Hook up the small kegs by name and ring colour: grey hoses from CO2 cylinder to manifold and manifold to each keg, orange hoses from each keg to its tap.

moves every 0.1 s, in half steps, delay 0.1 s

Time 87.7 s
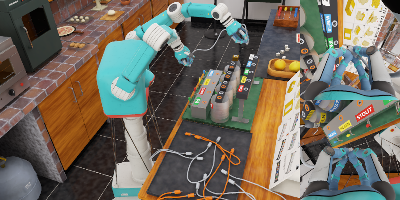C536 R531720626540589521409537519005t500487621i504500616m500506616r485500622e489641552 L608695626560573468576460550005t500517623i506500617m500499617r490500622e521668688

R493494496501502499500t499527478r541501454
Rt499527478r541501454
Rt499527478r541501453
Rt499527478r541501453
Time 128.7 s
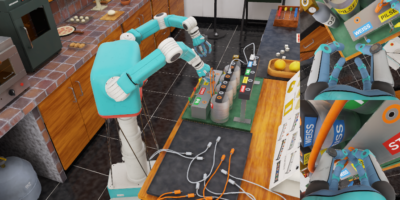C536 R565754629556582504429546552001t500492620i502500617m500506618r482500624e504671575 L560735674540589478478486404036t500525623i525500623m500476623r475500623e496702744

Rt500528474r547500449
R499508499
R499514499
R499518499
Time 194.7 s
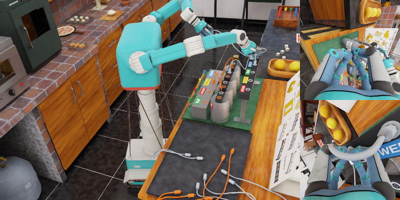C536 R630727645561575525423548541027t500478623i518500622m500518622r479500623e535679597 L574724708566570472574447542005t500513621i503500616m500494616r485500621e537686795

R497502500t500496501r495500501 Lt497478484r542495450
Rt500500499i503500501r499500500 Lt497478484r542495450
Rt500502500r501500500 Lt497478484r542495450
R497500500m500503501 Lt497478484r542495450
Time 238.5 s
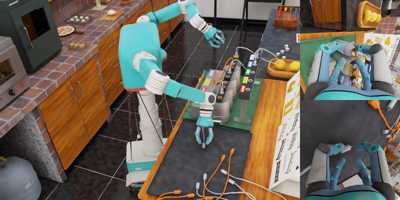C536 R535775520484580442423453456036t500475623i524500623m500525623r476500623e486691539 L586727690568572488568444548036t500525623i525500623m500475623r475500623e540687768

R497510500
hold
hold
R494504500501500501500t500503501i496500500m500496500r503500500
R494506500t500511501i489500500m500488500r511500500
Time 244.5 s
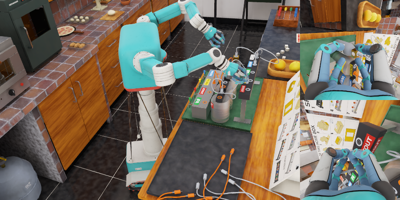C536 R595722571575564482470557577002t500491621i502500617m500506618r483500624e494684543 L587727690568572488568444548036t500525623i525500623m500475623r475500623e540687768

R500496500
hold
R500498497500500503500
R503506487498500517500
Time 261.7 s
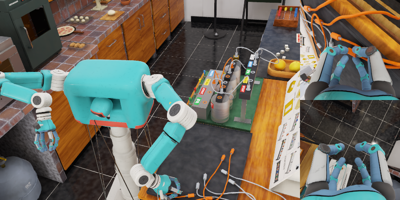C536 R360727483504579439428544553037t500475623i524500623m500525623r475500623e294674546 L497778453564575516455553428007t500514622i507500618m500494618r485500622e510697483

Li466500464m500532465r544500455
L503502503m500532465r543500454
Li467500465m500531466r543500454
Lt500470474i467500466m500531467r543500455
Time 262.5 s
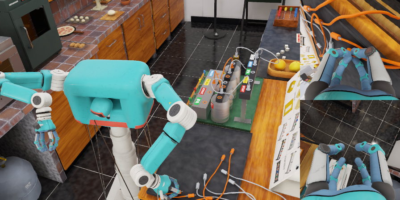C536 R360727483504579439428544553037t500475623i524500623m500525623r475500623e294674546 L497778453564575516455554428002t500512621i505500617m500497617r486500622e510697483

hold
Lt500472477i469500469m500529470r542500459
Lt500470475i468500466m500531467r543500456
Lt500469473i467500464m500532465r543500453
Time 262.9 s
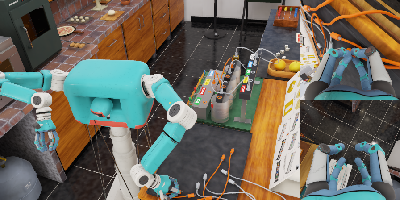C536 R361727483504579439428544553037t500475623i524500623m500525623r475500623e294674546 L497778454564575516455554428002t500512621i505500617m500497617r486500622e510697484

hold
hold
R498504490498488506500 L493480502
R496512480498474511500 L482458500
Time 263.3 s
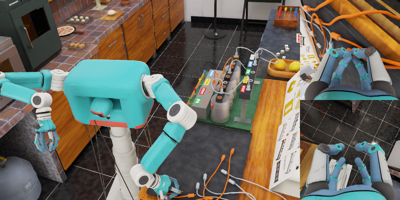C536 R361727482505579439427544552037t500475623i524500623m500525623r475500623e294675546 L497778454564575516455554428002t500512621i505500617m500497617r486500622e510697484

R493516472497464516500 L463438497496498504500t500471475i468500467m500530468r542500457
R490518467496458520500 L443432495491498510500t500475481i472500475m500526476r538500466
R491522462494456522500 L425438495485496516500t500477484i475500479m500523480r536500470
R492524461494454522500 L410450495481496521500
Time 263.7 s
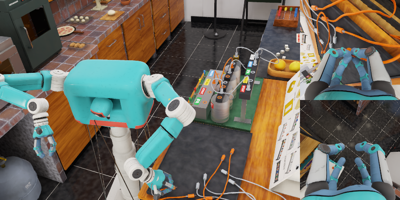C536 R359731476510579440412536532037t500475623i524500623m500525623r475500623e293678546 L489767453561578514454550426002t500512621i505500618m500497617r486500622e508692484

R491524462493452520500e498514493 L403456494480494522500e470472500
R491522462490452520500 L402458496480494525500e469472499
R491522462489454522500 L403458494482494527500
R491524462489454522500 L405458496482494527500
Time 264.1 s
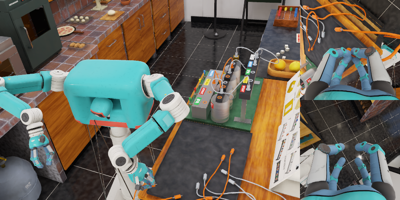C536 R357737466520578441402519492037t500475623i524500623m500525623r475500623e293682543 L466756451545589503450528418002t500512621i506500618m500497617r485500622e501684484

R491524462489452522500 L405458493482494527500
R491524462486454522500 L403458494482494527500
R491522462484454521500 L403456494485492526500
R491522462484454521500 L408458496485492526500
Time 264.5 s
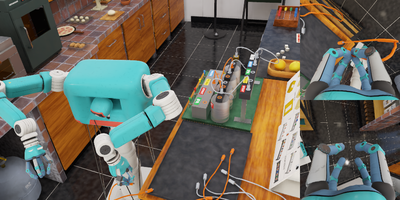C536 R355743457528577442409501458037t500475623i524500623m500525623r475500623e293687540 L444748449526596492451506413002t500512621i506500618m500497617r485500623e493681484

R489522461484454521500 L412462497486494525500
R491524462481454521500 L420464496487494523500
R491524462481454521500 L438472498488494519500
R491522462481456521500 L456478498492496515500
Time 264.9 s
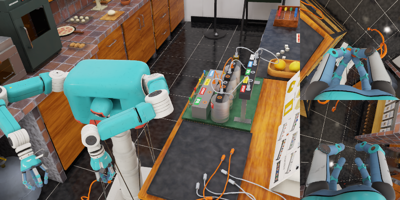C536 R353749449536574444430481431037t500475623i524500623m500525623r475500623e295695536 L425740448509598483456489411002t500512621i506500618m500497617r485500623e486679484

R492520464480458520500 L477488499
R494518468480462517500 L494494500
R494514476485470514500
R495508485489478509500 L502496504
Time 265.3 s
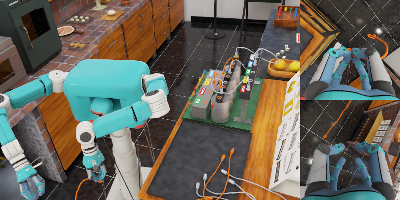C536 R351754441542572445454465418037t500475623i524500623m500525623r475500623e296702533 L420739447505598481458485411002t500512621i506500618m500497617r485500623e485679484

R498502493493488505500
hold
R501498501499500501500
hold
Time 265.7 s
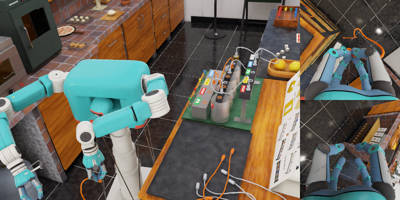C536 R351755439544572446464459416037t500475623i524500623m500525623r475500623e297706532 L420739447505598481458485411002t500512621i506500618m500497617r485500623e485679484

hold
hold
hold
hold
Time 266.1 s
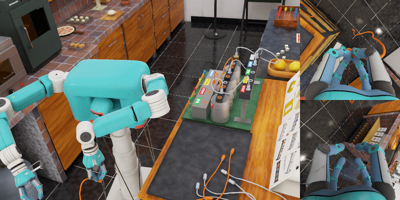C536 R351755439544572446465459416037t500475623i524500623m500525623r475500623e297706532 L420739447505598481458485411002t500512621i506500618m500497617r485500623e485679484

hold
hold
R501496501 L501498501 B500499501
B500499506
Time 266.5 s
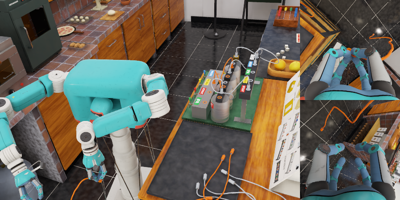C536 R351755439544572446464459416037t500475623i524500623m500525623r475500623e297706532 L420739447505598481458485411002t500512621i506500618m500497617r485500623e485679484

L501496501 B499499514
B499499524
R504494504 L503494505499500501500 B499500532
L503498503 B499501540
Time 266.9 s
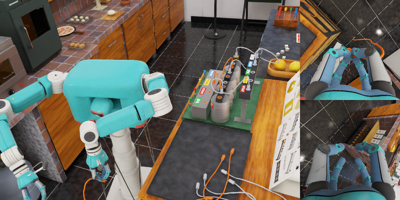C536 R356755436546572448468459415037t500475623i524500623m500525623r475500623e299706528 L425739448506598481461485409002t500512621i506500618m500497617r485500623e489679487

B499503547
R501500499 L501498499 B498504554
B498506561
L501496501 B499509566
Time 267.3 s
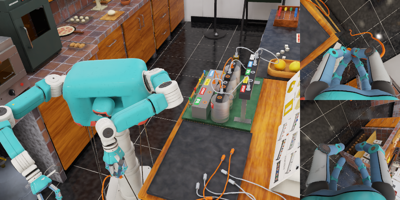C536 R380755429554572456482459411037t500475623i524500623m500525623r475500623e310706507 L446739452509598482477485404002t500512621i506500618m500497617r485500623e504679503

R503496500 B499511571
B498513574
B498516577
L500496503 B499519582
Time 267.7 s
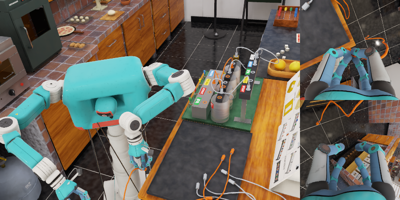C536 R407755425561572467499459409037t500475623i524500623m500525623r475500623e322706491 L468739459512598484495485401002t500512621i506500618m500497617r485500623e514679518

B500522583
B500524580
R501498501 B500528573
B500531567
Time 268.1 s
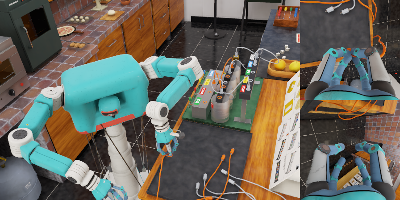C536 R450755428568572485525459412037t500475623i524500623m500525623r475500623e353706465 L499739478516598488523485404002t500512621i506500618m500497617r485500623e527679551

B500534563
B500536558
B500539553
B499542544
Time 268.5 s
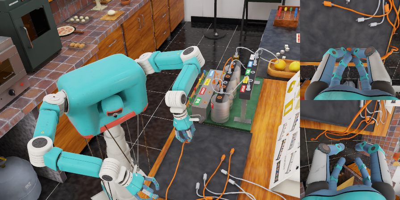C536 R481755438570572500543459420037t500475623i524500623m500525623r475500623e378706453 L518739497518598492543485411002t500512621i506500618m500497617r485500623e530679573

R499498499 B499544534
B498546533
Lt500476482i473500477m500525478r538500468 B498548524
Lt500477484i474500479m500524480r537500470 B498549516
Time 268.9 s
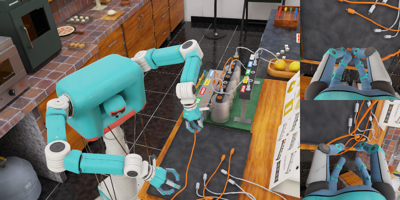C536 R498755445569572509552459425037t500475623i524500623m500525623r475500623e391706448 L527739508519598494553485417002t500512621i506500618m500497617r485500623e530679584

R494496500 L494496500t500477483m500524479 B498550512
Li474500478
L497496500
hold
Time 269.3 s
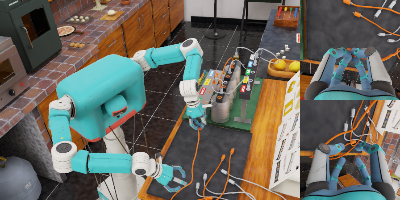C536 R502755447569572511555459427037t500475623i524500623m500525623r475500623e394706447 L530739511519598495556485419002t500512621i506500618m500497618r486500623e530679586

hold
hold
hold
hold
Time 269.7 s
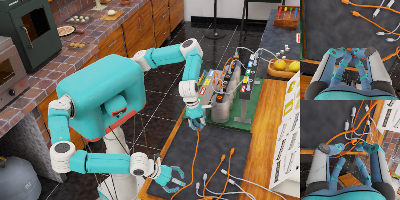C536 R501755446569572510554459427037t500475623i524500623m500525623r475500623e393706447 L529738510519598494556485418002t500512621i506500618m500497618r486500623e530679585

B500500500
hold
hold
R507498507500498500500 L503498508500498500500t500476482i473500476m500525477r538500467
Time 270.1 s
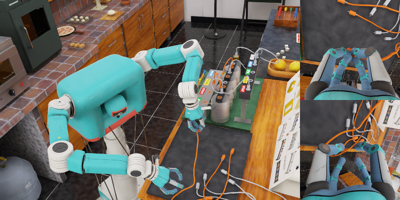C536 R500755444569572510553459426037t500475623i524500623m500525623r475500623e392706447 L529739508519598494555485418002t500512621i506500618m500497618r486500623e531679583

Lt500477484i474500478m500524479r537500470
R494494500 L496494502
R493498493500502500500 L497496495500502500500
R496500496 L497498495
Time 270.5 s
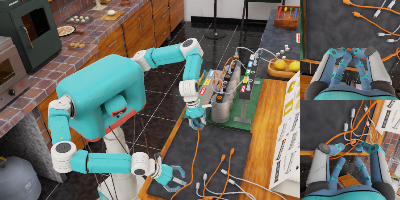C536 R502755447569572511555459427037t500475623i524500623m500525623r475500623e394706447 L529738511519598495556485419002t500512621i506500618m500497618r486500623e531679585

hold
L497496503
hold
hold
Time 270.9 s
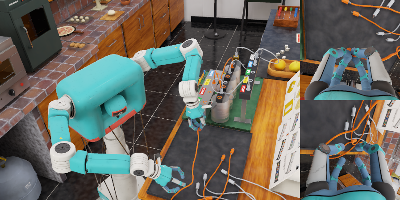C536 R501755446569572511554459427037t500475623i524500623m500525623r475500623e393706447 L529739510519598495556485418002t500512621i506500618m500497618r486500623e530679585

hold
hold
hold
hold
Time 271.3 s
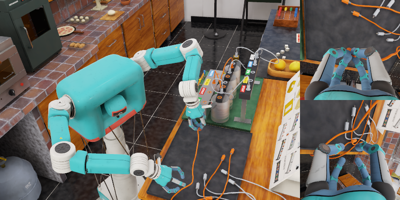C536 R501755446569572511554459427037t500475623i524500623m500525623r475500623e393706447 L529739510519598495556485418002t500512621i506500618m500497618r486500623e530679585

hold
hold
hold
hold
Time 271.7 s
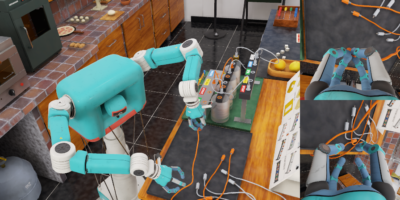C536 R501755446569572511554459427037t500475623i524500623m500525623r475500623e393706447 L529739510519598495556485418002t500512621i506500618m500497618r486500623e530679585

hold
hold
hold
hold
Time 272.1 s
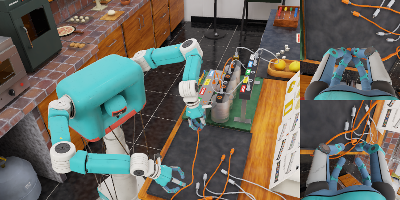C536 R501755446569572511554459427037t500475623i524500623m500525623r475500623e393706447 L529739510519598495556485418002t500512621i506500618m500497618r486500623e530679585

hold
hold
R494494510509512502500
R488492516519524503500
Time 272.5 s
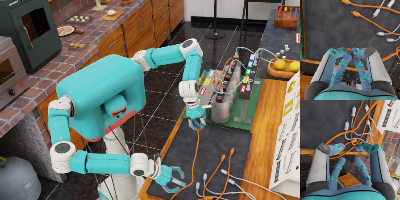C536 R501755446569572511554460426037t500475623i524500623m500525623r475500623e393705447 L529739510519598495556485418002t500512621i506500618m500497618r486500623e530679585

R486490522527532503500
R483492525531538504500
R483490528534542504500
R482488529536544505500
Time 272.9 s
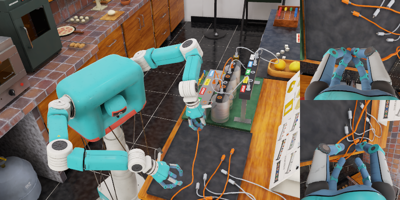C536 R498754450569572508536475410037t500475623i524500623m500525623r475500623e391701447 L529739510519598495556485418002t500512621i506500618m500497618r486500623e530679585

R482488529537544503500
R482490529537544503500
R482492529537544503500
R482490529536542502500
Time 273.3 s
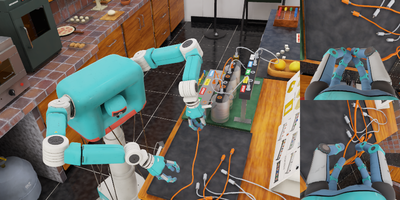C536 R495753456570572505505502400037t500475623i524500623m500525623r475500623e388696447 L529739510519598495556485418002t500512621i506500618m500497618r486500623e530679585

R482490529537542501500e487488499
R482490529538544502500
R482490529538544502500
R483488528537544501500
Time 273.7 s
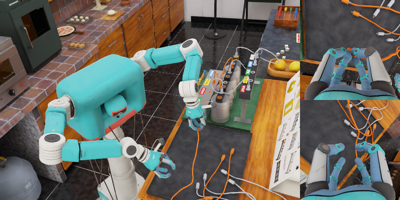C536 R491751463570571502469532411037t500475623i524500623m500525623r475500623e386694447 L529739510519598495556485418002t500512621i506500618m500497618r486500623e530679585

R483490528535544499500
R482490529537544501500
R482490529538544499500
R482490529537544498500
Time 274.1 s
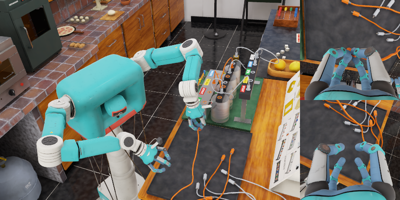C536 R488749468570571498446551433037t500475623i524500623m500525623r475500623e384696446 L529739510519598495556485418002t500512621i506500618m500497618r486500623e530679585

R482490529537542498500
R483490531537542498500e497510497
R483490531537544498500
R483490531538544496500
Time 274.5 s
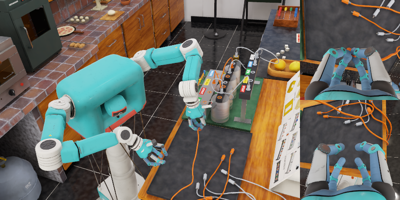C536 R484748475570571495430567475037t500475623i524500623m500525623r475500623e383700445 L529738510519598495556485418002t500512621i506500618m500497618r486500623e530679585

R483492528538542496500
R482490527537542495500
R482490529537542495500e507516501
R483490531537542495500e509512502
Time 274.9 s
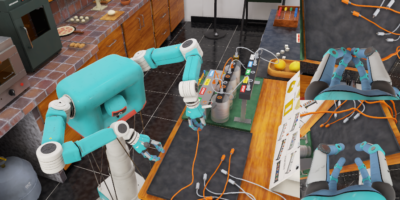C536 R480746481571570492432571518037t500475623i524500623m500525623r475500623e383704445 L529739510519598495556485418002t500512621i506500618m500497618r486500623e530679585

R482490529537542495500
R482490529537542495500
R483490528537542495500
R485492526535540494500
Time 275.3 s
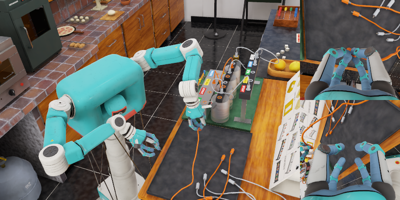C536 R477745487571570489444565552037t500475623i524500623m500525623r475500623e385707445 L529739510519598495556485418002t500512621i506500618m500497618r486500623e530679585

R486492522529534494500
R488492519522526496500
R494494510513514498500
hold
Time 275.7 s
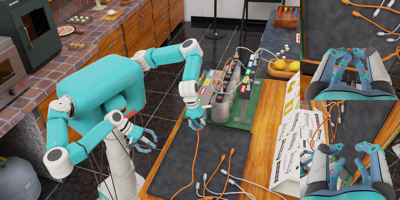C536 R474743491570570486464552577037t500475623i524500623m500525623r475500623e388712446 L529739510519598495556485418002t500512621i506500618m500497618r486500623e530679585

hold
hold
L484480485492500503500
L468462469482502505500
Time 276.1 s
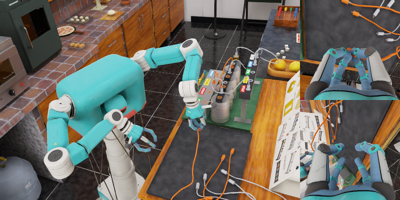C536 R474743492570570487465550579037t500475623i524500623m500525623r475500623e388712446 L529738510519598494556485418002t500512621i506500618m500497618r486500623e530679585

L453448456475502507500
L444438448472502510500
L441434443469502510500
L441434440469502510500
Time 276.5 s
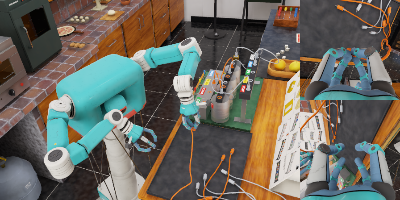C536 R474743492570570486465551579037t500475623i524500623m500525623r475500623e388712446 L518727499512596475556473422002t500512621i506500618m500497618r486500623e527676583

L441432440469504510500
L441432440468504512500t500475482i472500475m500525476r538500466
L440432438468502512500t500473478i469500470m500528471r541500460
L440432438468504512500t500470475i467500465m500531466r543500454
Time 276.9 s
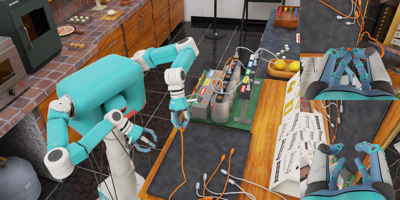C536 R474743491570570486465551579037t500475623i524500623m500525623r475500623e388712446 L507714486504590456557462427002t500512621i506500618m500497618r486500623e524674579

L440434441468504512500t500469473i466500462m500532463r544500451
L441432443468502512500
L447426448472502510500
L456424459478504510500
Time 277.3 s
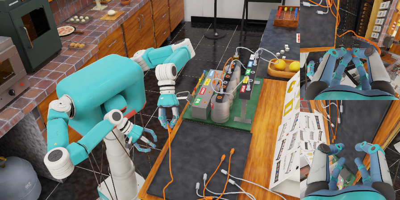C536 R474743492570570486465551579037t500475623i524500623m500525623r475500623e388712446 L493700472496577436559451436002t500512621i505500618m500497617r486500623e519672574

L473428476486502506500
L490434491493500502500
L497438500
L497440503t500471475i468500466m500530467r543500455
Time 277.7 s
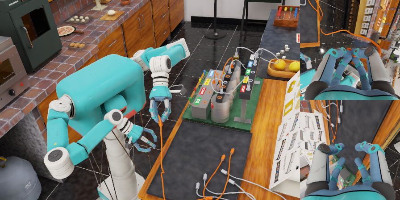C536 R474743492570570486465551579037t500475623i524500623m500525623r475500623e388712446 L487683465491569428561447441002t500512621i505500618m500497617r486500623e511667570

L500444503t500475481i472500474m500526475r539500464
L499446501t500476482i473500476m500525477r538500466
L499446501t500473478i470500470m500528471r541500460
L499448501t500470475i467500465m500531466r543500454
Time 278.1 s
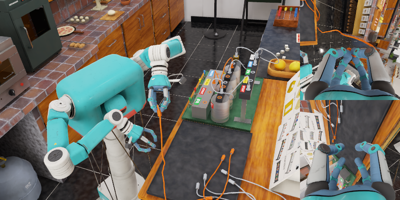C536 R474743492570570486465551579037t500475623i524500623m500525623r475500623e388712446 L487671465491569428561446441002t500512621i506500618m500497617r486500623e506663568

L497452503t500469473i466500462m500532463r544500451
L500454503
L499460501
L499466501500500500500
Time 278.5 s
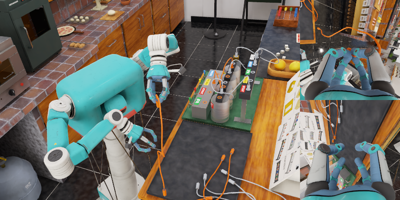C536 R474743492570570486465551579037t500475623i524500623m500525623r475500623e388712446 L487662466492569428561446441002t500512621i505500618m500497617r486500623e500660567

L499472501t500471475i468500466m500530467r543500455
L499476501t500475481i472500474m500526475r539500464
L499482501t500477484i474500478m500523479r537500469
L499486501
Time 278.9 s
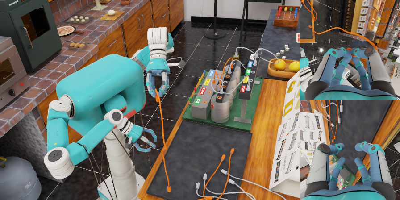C536 R474743492570570486465551579037t500475623i524500623m500525623r475500623e388712446 L487656465491569428561446441002t500512621i506500618m500497617r486500623e493658565

hold
hold
hold
hold
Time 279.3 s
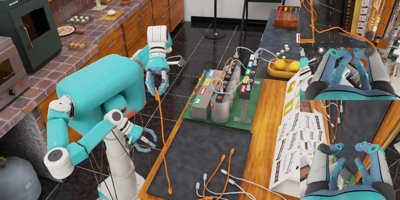C536 R474743492570570486465551579037t500475623i524500623m500525623r475500623e388712446 L487655465491569428561446441002t500512621i506500618m500497618r486500623e492658564

hold
L499496501501500501500
hold
hold
